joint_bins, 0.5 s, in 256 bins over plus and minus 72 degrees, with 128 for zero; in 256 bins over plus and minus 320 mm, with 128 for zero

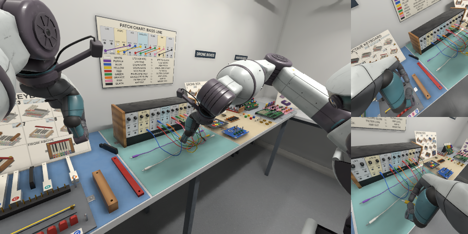R joints 151 24 -99 125 81 -100 162, 618 42 133, 23 28 -93, 55 -83 -12, 0, tips 25 46 133, 27 69 136, 9 56 79. L joints 149 77 -86 111 101 -86 31, 628 384 237, -23 -14 -96, -96 17 21, 8, tips 24 -38 133, 26 -79 136, 8 -54 93. Torso joints 280. Base. Camera 226 441 450, 70 -62 -36, -64 -76 7

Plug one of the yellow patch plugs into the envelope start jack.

128 137 120 107 131 127 129 1 128 128 128 128 128 128 128 128 128 128 128 128 128 128 128 128 16 128 128 128 128 128 128 128 128 128 128 128 128 128
